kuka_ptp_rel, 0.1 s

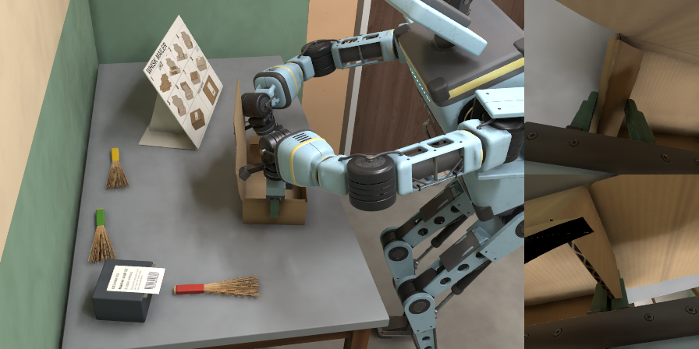R joints 97 25 -81 77 -90 98 -123, 494 -136 22, -38 3 -92, -8 -100 0, 2. L joints 116 26 -103 88 91 -71 56, 538 104 47, -1 -10 -100, -9 -99 10, 41. Torso joints 384. Base. Camera 691 1309 1062, -8 -80 -60, -100 8 2

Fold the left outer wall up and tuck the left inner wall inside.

R: PTP_REL {A1 0.00, A2 -0.01, A3 0.00, A4 0.05, A5 -0.01, A6 0.00, A7 0.06}
R: GRIP(0.0)
L: PTP_REL {A1 0.80, A2 -1.19, A3 -1.59, A4 1.01, A5 -2.88, A6 -1.19, A7 2.93}
L: GRIP(39.5)
